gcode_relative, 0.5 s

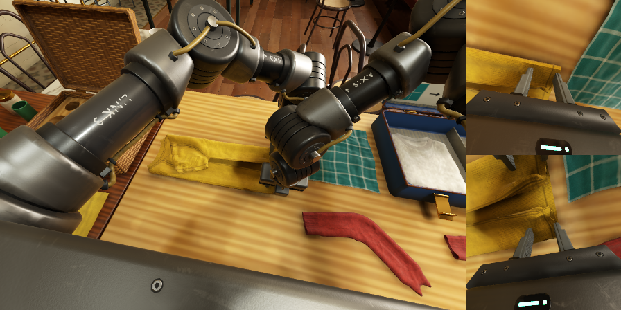R 401 -69 26, 26 -1 -97, -3 -100 0, 41. L 523 -72 24, -9 0 -100, -2 -100 0, 42. Base. Head 10 55. Camera 121 13 554, 56 10 -82, 17 -98 0

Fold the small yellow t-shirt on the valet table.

T1 G91 G1 X1.2 Y0.0 Z-4.7
T2 G91 G1 X-0.8 Y-0.3 Z-6.9
